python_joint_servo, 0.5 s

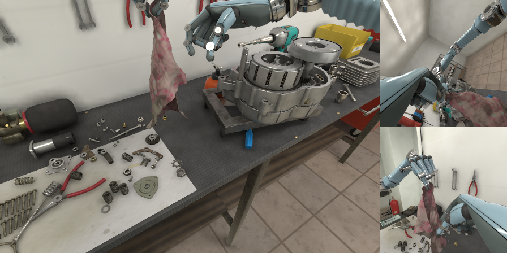R joints 82 86 -65 84 154 -61 -18, 536 -191 1194, -37 52 -77, 75 65 8, 9, tips 17 64 127, 16 110 128, 7 70 81, -10 63 72, -21 61 62. L joints 92 33 -30 64 117 -80 -62, 540 -96 1285, 26 -36 -90, 35 90 -26, 0, tips 15 -78 126, 19 -89 127, 7 -72 68, -10 -65 58, -22 -63 51. Torso joints 392. Head -19 41. Camera 126 -27 1357, 71 -24 -66, -32 -95 0
right.servo_j([1.432, 1.505, -1.143, 1.464, 2.691, -1.059, -0.314])
right.gripper.move(0.009)
right.move_thumb(0.017, 0.064, 0.127)
right.move_index(0.016, 0.110, 0.128)
right.move_middle(0.007, 0.070, 0.081)
right.move_ring(-0.010, 0.063, 0.072)
right.move_little(-0.021, 0.061, 0.062)
left.servo_j([1.612, 0.583, -0.516, 1.114, 2.046, -1.401, -1.088])
left.gripper.move(0.000)
left.move_thumb(0.015, -0.078, 0.126)
left.move_index(0.019, -0.089, 0.127)
left.move_middle(0.007, -0.072, 0.068)
left.move_ring(-0.010, -0.065, 0.058)
left.move_little(-0.022, -0.063, 0.051)
torso.move(0.392)
head.move(-0.325, 0.721)

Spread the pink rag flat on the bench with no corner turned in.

right.servo_j([1.294, 1.446, -1.013, 1.532, 2.604, -1.009, -0.235])
right.gripper.move(0.003)
right.move_thumb(0.016, 0.069, 0.126)
right.move_index(0.016, 0.109, 0.128)
right.move_middle(0.007, 0.069, 0.082)
right.move_ring(-0.009, 0.063, 0.071)
right.move_little(-0.020, 0.061, 0.063)
left.servo_j([1.612, 0.582, -0.516, 1.113, 2.047, -1.402, -1.090])
left.move_thumb(0.018, -0.094, 0.119)
left.move_index(0.022, -0.072, 0.119)
left.move_middle(0.007, -0.070, 0.068)
left.move_little(-0.021, -0.062, 0.051)
